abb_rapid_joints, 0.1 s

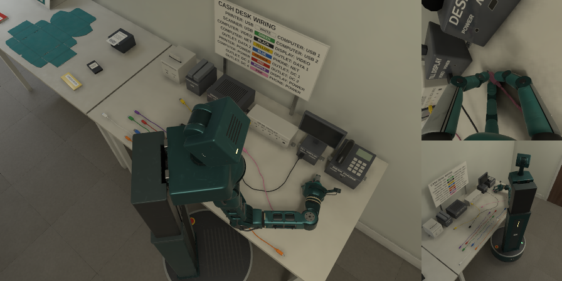R joints 11 7 91 85 -72 100, 523 128 19, 36 65 -67, -32 -59 -74, 12, tips 0 -14 153, 13 7 153, -13 7 153. Torso joints 595. Base. Camera 21 -381 1292, 4 53 -85, 99 -11 -3
MoveAbsJ [10.7,7.4,91.2,85.1,-72.3,99.6], vmax, fine, tool0;
g_MoveTo 12.0;
Set_thumb [0.0,-13.9,152.6];
Set_index [12.6,7.3,152.9];
Set_middle [-12.5,7.2,152.9];
Set_torso [594.7];
Set_base [0.0,0.0,0.0];

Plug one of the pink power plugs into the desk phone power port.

MoveAbsJ [10.6,7.5,90.4,85.0,-72.1,99.1], vmax, fine, tool0;
g_MoveTo 0.2;
Set_thumb [0.0,-9.4,149.6];
Set_index [4.2,2.3,148.4];
Set_middle [-3.5,2.2,148.4];
